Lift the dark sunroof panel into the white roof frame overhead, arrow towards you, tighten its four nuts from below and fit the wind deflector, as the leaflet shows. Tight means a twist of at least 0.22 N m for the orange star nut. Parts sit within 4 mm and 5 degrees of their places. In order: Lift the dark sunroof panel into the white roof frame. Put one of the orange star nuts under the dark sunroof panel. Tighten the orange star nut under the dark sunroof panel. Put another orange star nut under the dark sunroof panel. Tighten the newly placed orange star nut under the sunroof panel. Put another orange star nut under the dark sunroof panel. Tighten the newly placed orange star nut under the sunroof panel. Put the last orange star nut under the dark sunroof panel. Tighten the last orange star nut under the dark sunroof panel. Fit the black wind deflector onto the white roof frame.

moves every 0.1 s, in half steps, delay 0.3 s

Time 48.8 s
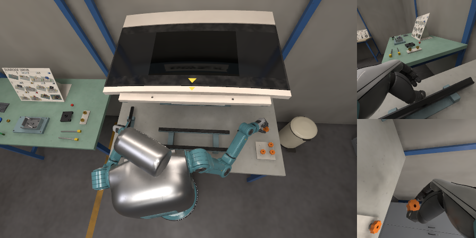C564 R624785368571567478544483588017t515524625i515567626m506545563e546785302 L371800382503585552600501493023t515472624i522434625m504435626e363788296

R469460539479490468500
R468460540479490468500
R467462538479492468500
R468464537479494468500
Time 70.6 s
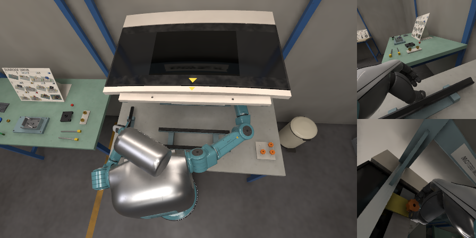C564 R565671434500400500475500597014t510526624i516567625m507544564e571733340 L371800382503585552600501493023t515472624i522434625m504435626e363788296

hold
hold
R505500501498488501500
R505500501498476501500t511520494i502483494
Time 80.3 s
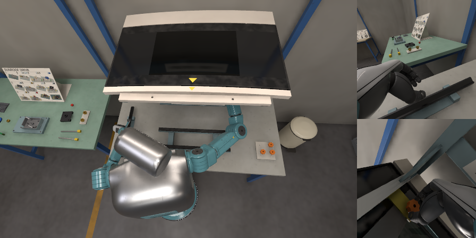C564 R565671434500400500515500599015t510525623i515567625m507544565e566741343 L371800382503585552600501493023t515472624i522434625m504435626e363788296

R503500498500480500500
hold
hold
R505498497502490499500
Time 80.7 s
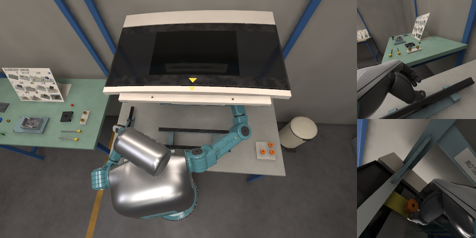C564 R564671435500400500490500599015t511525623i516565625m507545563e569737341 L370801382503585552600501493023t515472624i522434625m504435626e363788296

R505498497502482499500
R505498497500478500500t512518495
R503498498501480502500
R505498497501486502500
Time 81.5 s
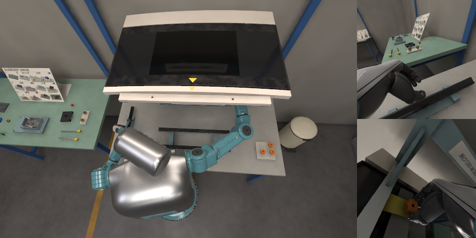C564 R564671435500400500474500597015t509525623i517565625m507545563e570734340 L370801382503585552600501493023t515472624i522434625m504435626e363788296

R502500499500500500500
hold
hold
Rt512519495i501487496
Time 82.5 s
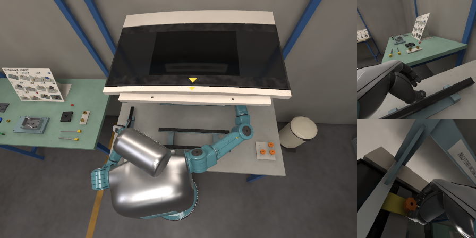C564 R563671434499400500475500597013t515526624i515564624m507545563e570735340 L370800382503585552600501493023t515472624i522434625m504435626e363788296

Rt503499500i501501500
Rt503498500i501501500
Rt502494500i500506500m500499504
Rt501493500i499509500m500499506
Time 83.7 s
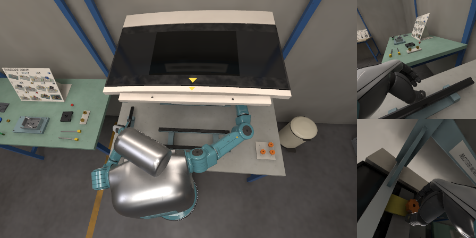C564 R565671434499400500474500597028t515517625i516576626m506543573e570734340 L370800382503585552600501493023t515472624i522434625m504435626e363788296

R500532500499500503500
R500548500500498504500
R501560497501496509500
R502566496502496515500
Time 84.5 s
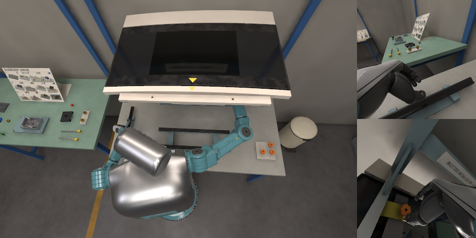C564 R566686434508400499472497596028t515517625i516576626m506544574e570741338 L371800382503585552600501493023t515472624i522434625m504435626e363788296

R534540480509500539500
R541536478509502539500
R544534476509504539500
R549532476509504539500
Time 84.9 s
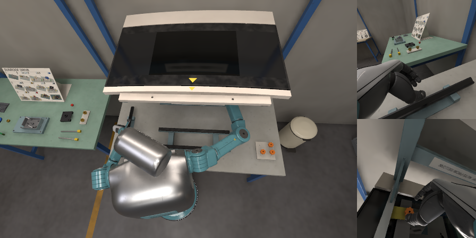C564 R571697430534406496470485594028t515517625i516576626m506544574e567748337 L370800382503585552600501493023t515472624i522434625m504435626e363788296

R550530475508506537500
R554528473508508537500
R556530469511508538500
R558528468511510538500
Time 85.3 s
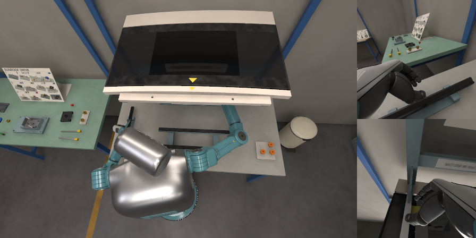C564 R582705425558419489479472594028t515517625i516576626m506544574e566752336 L370800382503585552600501493023t515472624i522434625m504435626e363788296

R557528467510510536500
R557530467510510536500
R558530464511512535500
R557530462512512537500
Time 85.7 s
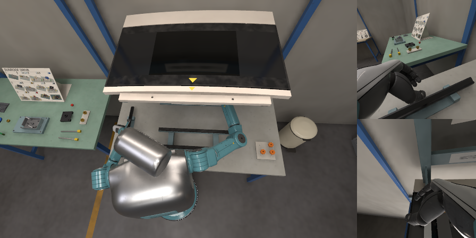C564 R594711418576438479494461592028t515517625i516576626m506544574e566755334 L370800382503585552600501493023t515472624i522434625m504435626e363788296

R557530462512512537500e502504492
R556530460511512535500
R555530459511512535500
R552534458512512537500
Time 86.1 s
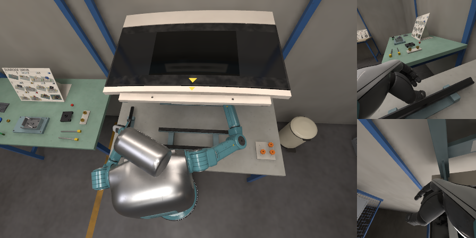C564 R607719410587462469512455588028t515517625i516576626m506544574e566757332 L370800382503585552600501493023t515472624i522434625m504435626e363788296

R552534458512512537500
R549536457511512535500
R548536455513512534500
R546536456513512534500
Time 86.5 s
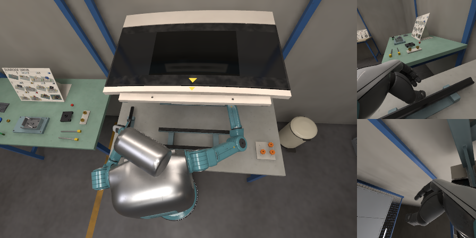C564 R618727400590488459532453582028t515517625i516576626m506544574e566758330 L370800382503585552600501493023t515472624i522434625m504435626e363788296

R544536456514512536500
R541538455516510535500
R538540454516510535500
R536542455516510535500
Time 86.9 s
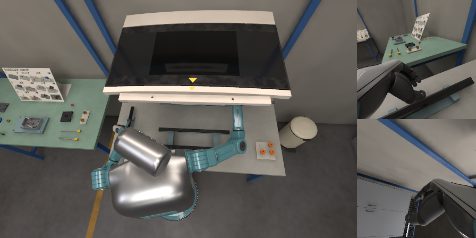C564 R628735391586515451550456574028t515517625i516576626m506544574e566760328 L370800382503585552600501493023t515472624i522434625m504435626e363788296

R535544456516510535500
R535544456518508534500
R532546456518508534500
R528548458519508533500
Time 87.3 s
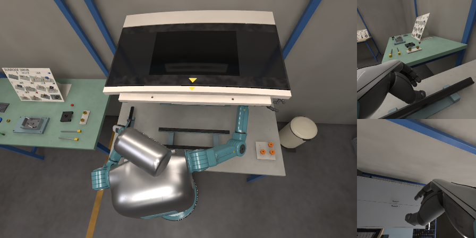C564 R636745381575542449566462565028t515517625i516576626m506544574e565762326 L370800382503585552600501493023t515472624i522434625m504435626e363788296

R524550458519508533500
R524552458519506533500e499508487
R522554459521506532500
R521556460523506531500
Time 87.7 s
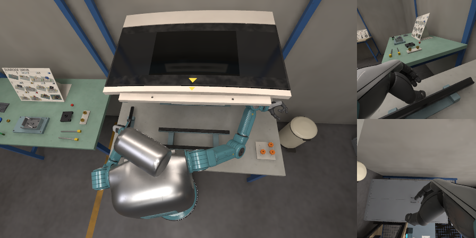C564 R641756372559565452577471556028t515517625i516576626m506544574e564764324 L370800382503585552600501493023t515472624i522434625m504435626e363788296

R516560460523504531500
R514564461523504531500
R513566462524504530500
R510572462526504529500
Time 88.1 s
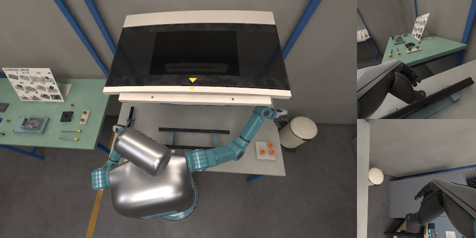C564 R645768364540584462585482549028t515517625i516576626m506544574e563767322 L370800382503585552600501493023t515472624i522434625m504435626e363788296

R505576462527504526500
R501582462527504526500
R500586465526504524500
R498588469524504521500
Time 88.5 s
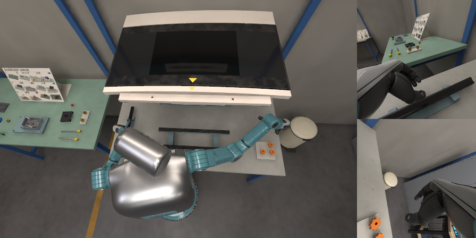C564 R646783356520596478589492545028t515517625i516576626m506544574e561770319 L370800382503585552600501493023t515472624i522434625m504435626e363788296

R496582477518504515500
R496570486512502509500
R498552492
R500532496501502502500
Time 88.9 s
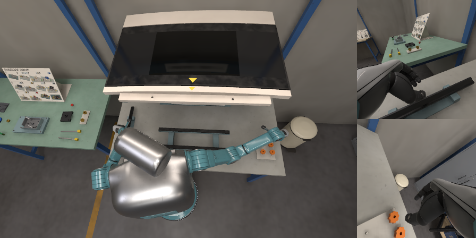C564 R645802350503600496591498541028t515517625i516576626m506544574e558775316 L371800382503585552600501493023t515472624i522434625m504435626e363788296

R499516498
R500504500500500500500
hold
hold
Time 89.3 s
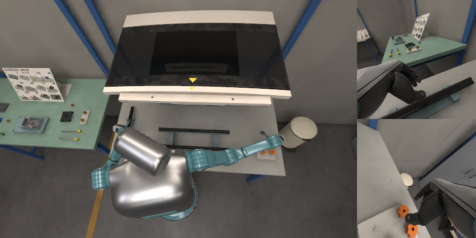C564 R645811349500600500592500540028t515517625i516576626m506544574e556776315 L370800382503585552600501493023t515472624i522434625m504435626e363788296

hold
R500506500
R498514501
R496524500
R495530499
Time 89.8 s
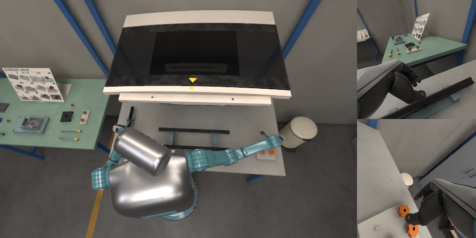C564 R645812349500600500591500540028t515517625i516576626m506544574e556776315 L370800382503585552600501493023t515472624i522434625m504435626e363788296

R496532498
R497530499
R498528501
R498524501
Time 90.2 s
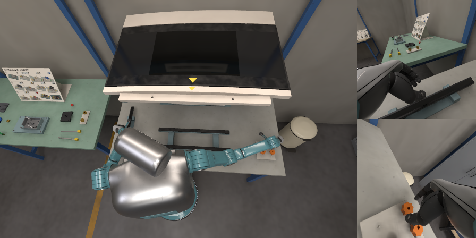C564 R644818348500600500591500540028t515517625i516576626m506544574e555777315 L370800382503585552600501493023t515472624i522434625m504435626e363788296

R500518500
R500510500
R500504500
R500502500
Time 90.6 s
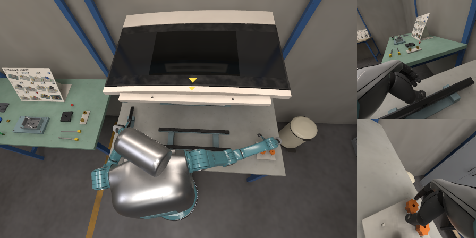C564 R644823349500600500591500540028t515517625i516576626m506544574e554778314 L370800382503585552600501493023t515472624i522434625m504435626e363788296

hold
Rt500503500i499497500
Rt500505500i499494500
Rt500505500i500494500
Rt500505500i500493500
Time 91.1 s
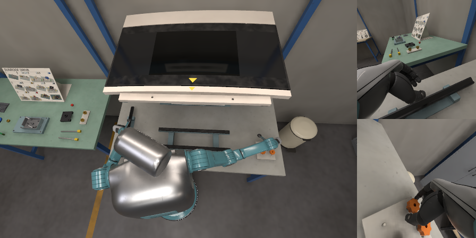C564 R644823349500600500591500540027t515518625i515576626m506544574e554778314 L370800382503585552600501493023t515472624i522434625m504435626e363788296

Rt500505500i500493500
Rt500505500i500493500
Rt500503499i500496499
Rt500507498i501492497m500500498
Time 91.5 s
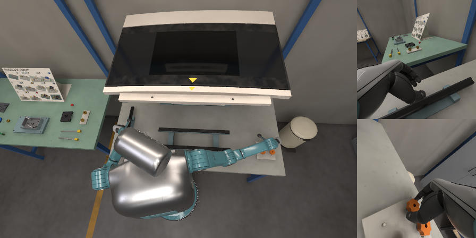C564 R644823349500600500591500540018t515523625i515569626m506544574e554778314 L370800382503585552600501493023t515472624i522434625m504435626e363788296

Rt501510498i502490497m500500497
Rm500500497
Rt501510498i501490498m500500497
Rm500500497
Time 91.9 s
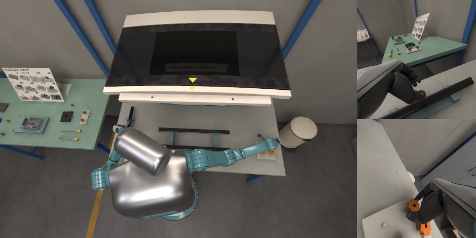C564 R644823349500600500591500540017t515523624i515567625m506544572e554778314 L371800382503585552600501493023t515472624i522434625m504435626e363788296

Rm500500497
hold
R500496500m500500497
R500490500
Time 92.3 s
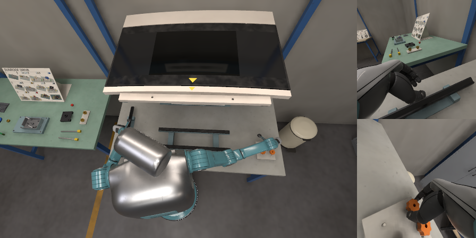C564 R644823349500600500591500540017t515524624i515568626m506544568e554778314 L371800382503585552600501493023t515472624i522434625m504435626e363788296

R498476501499500498500m500500497
R498462501495500496500
R498450504492498491500m500501498
R495444508486496485500
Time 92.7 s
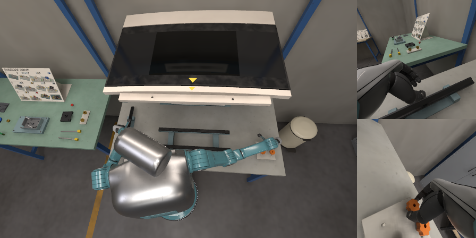C564 R644821349501600500591499540017t515524624i515568626m506544565e554778315 L371800382503585552600501493023t515472624i522434625m504435626e363788296

R489444513481494479500
R483446519476492475500
R477448525475490473500
R472448531475488473500
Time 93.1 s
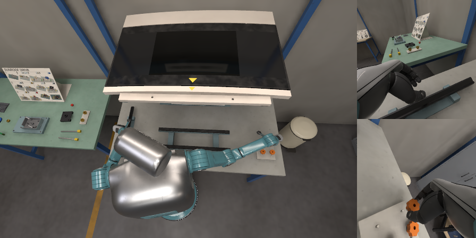C564 R643810350511599490590494543017t515524624i515567626m506545563e552779315 L371800382503585552600501493023t515472624i522434625m504435626e363788296

R464448537475486473500
R458450543477486472500
R453452546476484475500
R447454548476484475500
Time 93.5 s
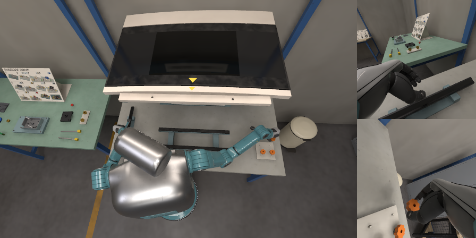C564 R638798355532591475584485552017t515524624i515567626m506545563e548782315 L371800382503585552600501493023t515472624i522434625m504435626e363788296

R441456549476484475500
R435458552476482475500
R429460553476482475500
R424462552477482476500
